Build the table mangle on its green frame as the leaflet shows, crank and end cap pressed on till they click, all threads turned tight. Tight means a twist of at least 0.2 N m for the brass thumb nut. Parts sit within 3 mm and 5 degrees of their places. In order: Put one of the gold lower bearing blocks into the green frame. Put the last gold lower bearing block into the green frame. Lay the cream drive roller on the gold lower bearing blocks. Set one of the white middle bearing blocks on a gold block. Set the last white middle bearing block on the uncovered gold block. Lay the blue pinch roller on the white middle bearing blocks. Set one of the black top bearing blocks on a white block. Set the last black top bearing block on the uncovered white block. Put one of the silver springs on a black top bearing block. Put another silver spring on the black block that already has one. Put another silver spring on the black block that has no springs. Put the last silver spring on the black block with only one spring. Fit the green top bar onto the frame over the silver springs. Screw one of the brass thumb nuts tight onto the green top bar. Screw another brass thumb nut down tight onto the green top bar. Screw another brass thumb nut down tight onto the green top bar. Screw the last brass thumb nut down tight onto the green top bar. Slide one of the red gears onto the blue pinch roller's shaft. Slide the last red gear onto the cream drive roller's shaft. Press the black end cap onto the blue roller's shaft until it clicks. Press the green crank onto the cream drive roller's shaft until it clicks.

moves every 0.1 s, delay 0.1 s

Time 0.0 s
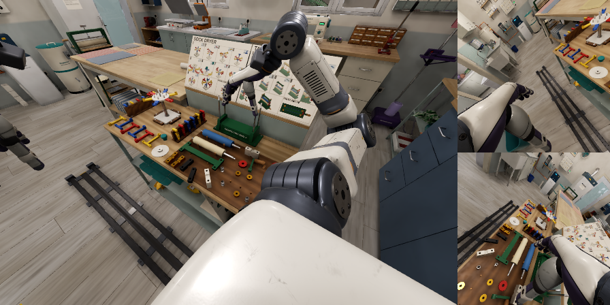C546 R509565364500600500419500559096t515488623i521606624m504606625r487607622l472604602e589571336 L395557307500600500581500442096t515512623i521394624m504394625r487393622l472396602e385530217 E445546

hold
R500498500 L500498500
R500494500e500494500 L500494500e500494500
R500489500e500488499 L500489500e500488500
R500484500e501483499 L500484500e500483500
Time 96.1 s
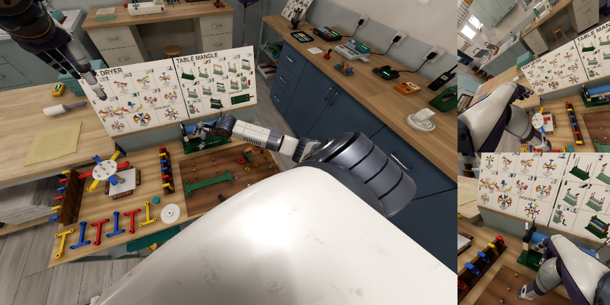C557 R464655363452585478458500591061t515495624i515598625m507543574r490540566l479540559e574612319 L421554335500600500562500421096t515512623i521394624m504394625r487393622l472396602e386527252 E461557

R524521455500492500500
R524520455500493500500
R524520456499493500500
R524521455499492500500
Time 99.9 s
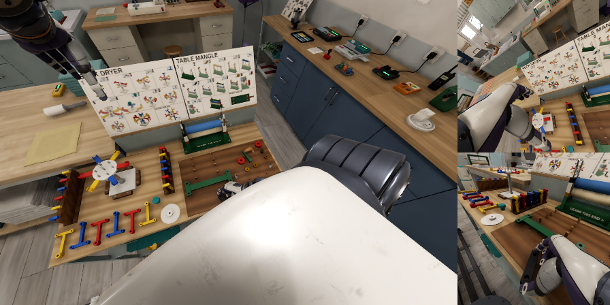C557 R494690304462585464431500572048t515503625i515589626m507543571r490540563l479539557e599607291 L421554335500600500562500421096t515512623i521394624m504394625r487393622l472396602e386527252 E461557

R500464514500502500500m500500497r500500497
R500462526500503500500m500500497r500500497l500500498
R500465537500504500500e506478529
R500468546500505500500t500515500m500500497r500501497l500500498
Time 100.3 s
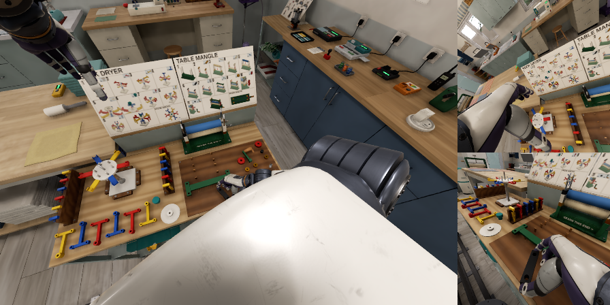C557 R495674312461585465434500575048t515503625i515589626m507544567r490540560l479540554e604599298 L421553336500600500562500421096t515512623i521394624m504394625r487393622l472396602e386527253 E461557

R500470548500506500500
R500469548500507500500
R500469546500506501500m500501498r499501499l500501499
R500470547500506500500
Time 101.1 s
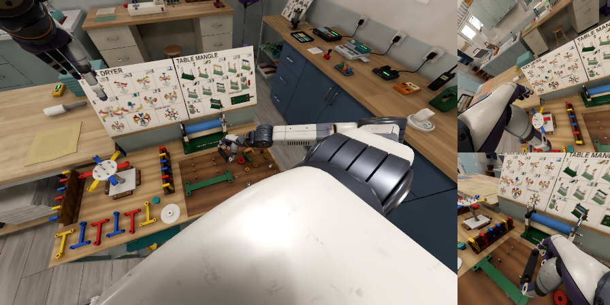C557 R495648352455585472448500585049t515503625i515589626m507545563r490542556l478541551e603579321 L421554335500600500562500421096t515512623i521394624m504394625r487393622l472396602e386527252 E461557

R500469547500506500500
R501469547500506500500
R500470548501507500500
R499474550501507500500
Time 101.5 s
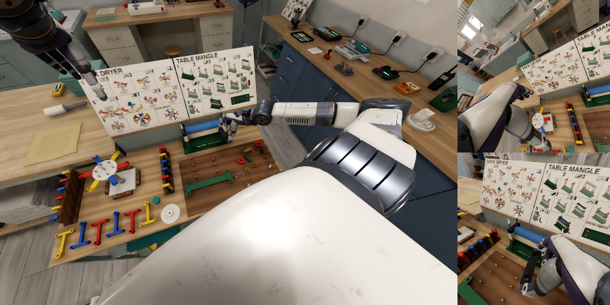C557 R495637370453585475454501589049t515503625i515589626m507545562r490543556l478542551e601573326 L421554335500600500562500421096t515512623i521394624m504394625r487393622l472396602e386527252 E461557

R498482552500507500500
R497493553500507500500
R496505553500507500500
R495513545500506500500
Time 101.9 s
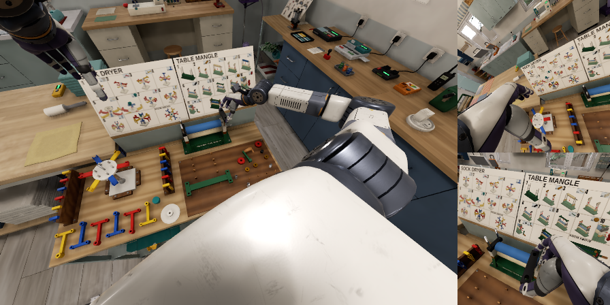C557 R494629395450585481465500594049t515503625i515589626m507545562r490543556l478542551e591582332 L421554335500600500562500421096t515512623i521394624m504394625r487393622l472396602e386527253 E461557

R495515533501504500500
R497512520501503500500
R499506509
hold
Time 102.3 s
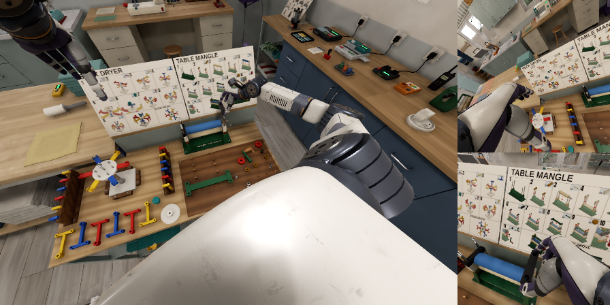C557 R493634406449585483469501595049t515503625i515589626m507545562r490543556l478542551e585588333 L421554335500600500562500421096t515512623i521394624m504394625r487393622l472396602e386527252 E461557

hold
hold
R500504500
R500507501500501500500
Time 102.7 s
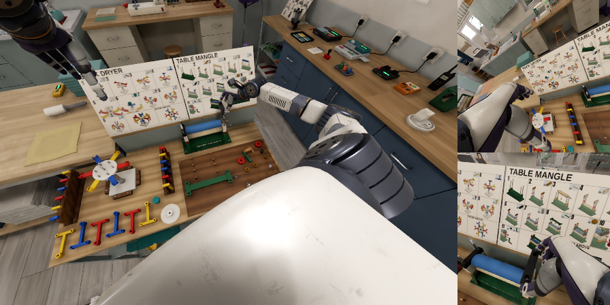C557 R493635407449585484470500595049t515503625i515589626m507545562r490543556l478542551e584588334 L421554336500600500562500421096t515512623i521394624m504394625r487393622l472396602e386527253 E461557

R500508500
R500507500
hold
hold
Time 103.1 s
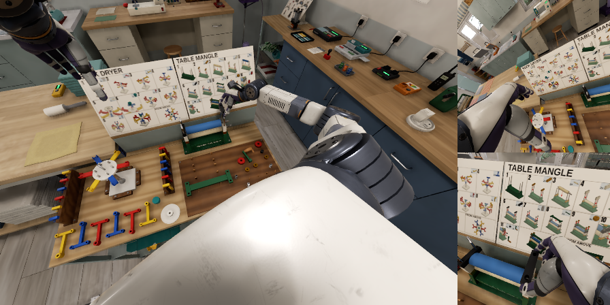C557 R493637407449585484471500596049t515503625i515589626m507545562r490543556l478542551e583589333 L421554335500600500562500421096t515512623i521394624m504394625r487393622l472396602e386527252 E461557

hold
R500517500
R500535500
R500545500
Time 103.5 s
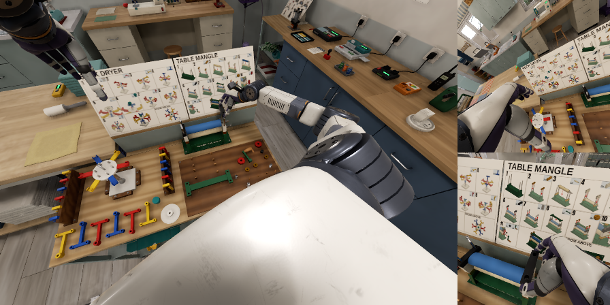C557 R493642408449585484471500596049t515503625i515589626m507545562r490543556l478542551e581593333 L421554336500600500562500421096t515512623i521394624m504394625r487393622l472396602e386527253 E461557

R500541500
R500528500
R500512500
R500503500
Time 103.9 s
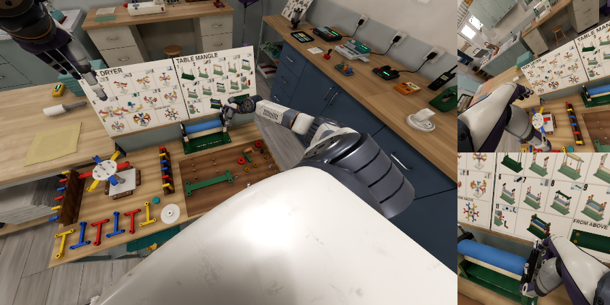C557 R493657407449584484471500596049t515503625i515588626m507545562r490543556l478542551e578598331 L421554335500600500562500421096t515512623i521394624m504394625r487393622l472396602e386527252 E461557

Rt502515500
hold
hold
Rt500507500i500493500
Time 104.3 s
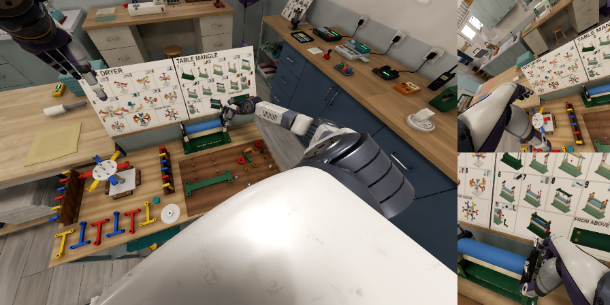C557 R493657407449585484471500596049t516503625i515589626m507545562r490543556l478542551e578598331 L421554336500600500562500421096t515512623i521394624m504394625r487393622l472396602e386527253 E461557

Rt499500500i500499500
Rt499498500i500502500
Rt499496500i500504500
Rt500493500i500509500m500499503r500499502l500499501
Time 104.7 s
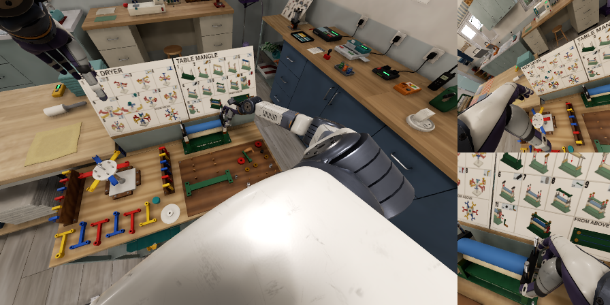C557 R493657407449585484471500596052t515501624i515590625m507545562r490543556l478542551e578598331 L421554335500600500562500421096t515512623i521394624m504394625r487393622l472396602e386527252 E461557

Rm500499506r500497503l501498505
Rt500497500m500500507r500498506l500499504
Rm500500506r500499504l501498504
R505495500t500501500i500499500m500500505r500500503l500499505
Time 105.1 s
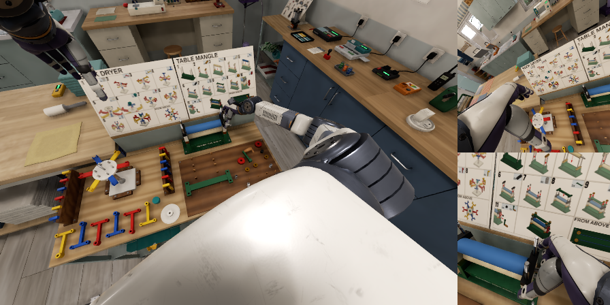C557 R493657407449585484471500596062t515494624i515599625m507544568r490540559l478540554e578598331 L421554335500600500562500421096t515512623i521394624m504394625r487393622l472396602e386527252 E461557

R513486501m500499504r500500502
R523479500m500499503r500500502
R531476495r500500502
R532479490r500500502
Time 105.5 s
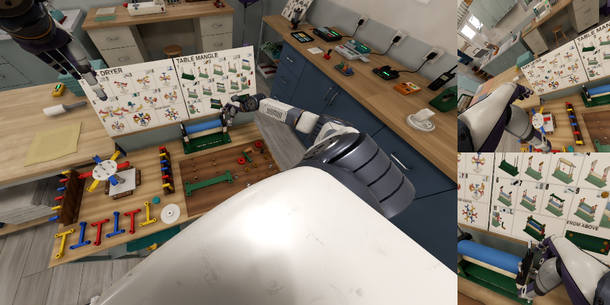C557 R498652408449585485471500596060t515495624i515598625m507544573r490540563l478539559e583594331 L421554335500600500562500421096t515512623i521394624m504394625r487393622l472396602e386527252 E461557

R527487487r500500502e528473495
R517494489r500500502
R506499494
R500500499
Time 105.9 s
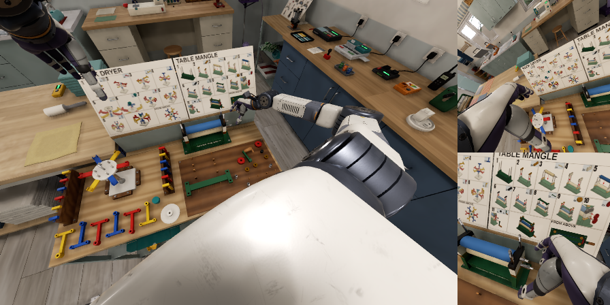C557 R509646403449585485471500596060t515496624i515598625m507543574r490540565l478539559e594583328 L421553336500600500562500421096t515512623i521394624m504394625r487393622l472396602e385527253 E461557

hold
hold
Ri500501500m500500501
Rt500498500i502503500m499501512
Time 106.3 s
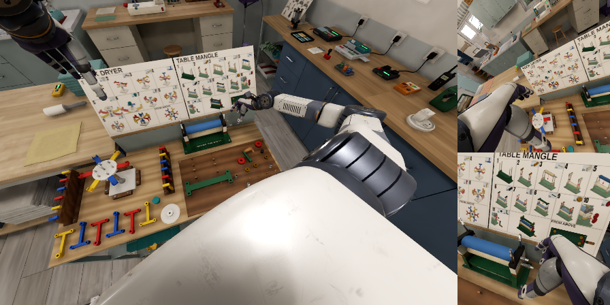C557 R509646403449585484471500596060t515496624i515598625m507543574r490540566l478539559e595583328 L421553335500600500562500421096t515512623i521394624m504394625r487393622l472396602e386527252 E461557

Rt500495499i505505499m498513534
Rt500493499i507506499m499544548
Ri507505499m500558538
Rm502550517
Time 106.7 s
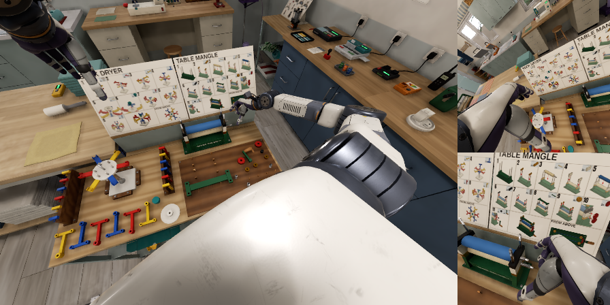C557 R509646403449585484471500596072t515491624i520603625m505555608r490540566l478539559e594583328 L421553335500600500562500421096t515512623i521394624m504394625r487393622l472396602e386527252 E461557

Ri502501500m501527502
hold
Rm500503500
hold
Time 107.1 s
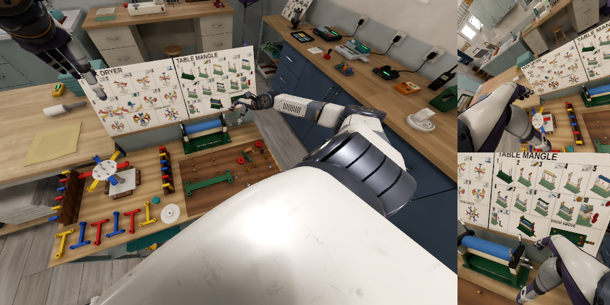C557 R509646403449585484471500596096t515488623i524606624m506605625r490540566l478539559e594583328 L421553335500600500562500421096t515512623i521394624m504394625r487393622l472396602e386527252 E461557

R500503494500501498500t500516501i500488501m500488500
R500508484500502496500
R500513471501503493500t500514500i500487500m500488500
R500518460502503491500t500511500i500489500m500488500
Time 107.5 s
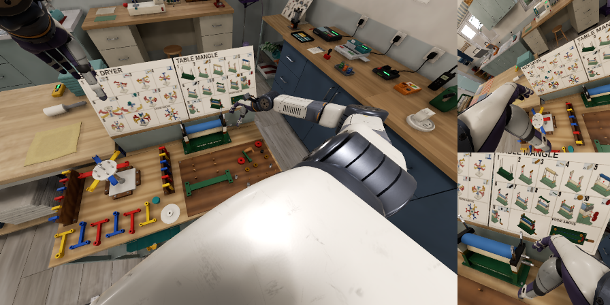C557 R509648398452587485473501596078t515502624i524595625m506595625r490540566l478539559e597581326 L421553335500600500562500421096t515512623i521394624m504394625r487393622l472396602e386527252 E461557

R499520455502504490500t500514500i500488500m500488500
R499522453502505490500t500514500i500487500m500488500
R499522454502505490500t500512500i500488500m500488500
R500522454502505489500t500509500i500488500m500488500
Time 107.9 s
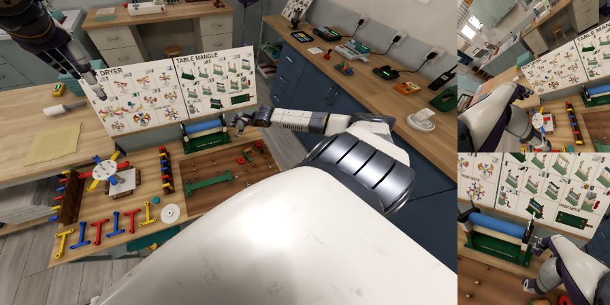C557 R509657380464593491479502598049t515517624i524580625m506582625r490540566l478539559e600588318 L421553336500600500562500421096t515512623i521394624m504394625r487393622l472396602e386527253 E461557

R500521454502505489500t500507500i500493500m500489500
R500521455502504489500t501502500i500498500m500499500r500500499
R499522454502504489500t500501500i500497500m500496500r499500500
R499522454502505489500t500502499m500498499r500500499
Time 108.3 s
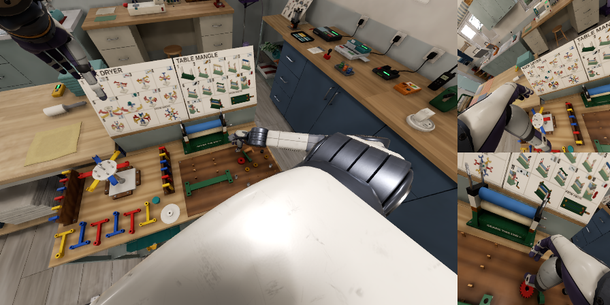C557 R510666361479598495486502599033t515524624i524572625m506572625r490540566l478539559e599600308 L421553335500600500562500421096t515512623i521394624m504394625r487393622l472396602e386527252 E461557

R499523453502505489500t501508498i499494499m500494498r500500498l501501498
R499522454502504489500t500502500i500499500m500499500r501500500l501500500
R499518461502504490500t500505499i500497499m500498499r500500499l501500499
R499514471501503493500t500498501i501500500m500501501r500500501l500500501
